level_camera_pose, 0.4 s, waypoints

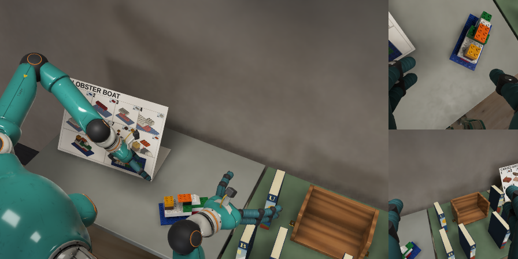R 191 903 752, 68 21 70, 71 4 -71, 126, tips 0 -75 146, 12 74 147, -12 74 147. L -111 1230 1122, 53 84 14, 48 -16 -86, 94, tips 0 56 145, 12 -55 147, -12 -55 147. Base. Camera 1439, 4 68 73, 100 -6 0
R548726438568521570571504429126t500500500i500500500m500500500 L472808530553584514548484414094t500500500i500500500m500500500 B500500500

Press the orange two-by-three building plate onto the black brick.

done
